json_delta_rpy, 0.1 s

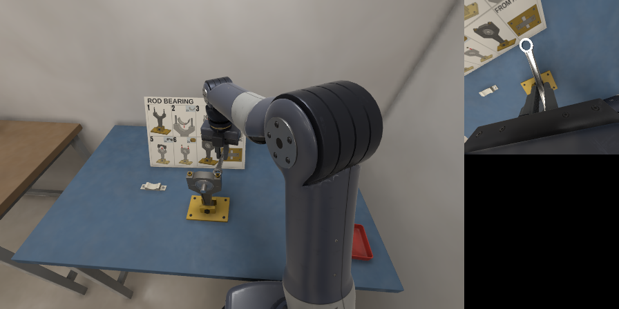R 492 209 213, 0 0 -100, -17 -99 0, 13. Base. Head 2 45. Camera 23 158 692, 70 3 -71, 4 -100 0

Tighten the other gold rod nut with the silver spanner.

{"arm": {"position": {"x": -2.5, "y": -1.8, "z": 0.1}, "rotation": {"roll": 0.0, "pitch": 0.0, "yaw": -1.7}, "grip": 0.00}}
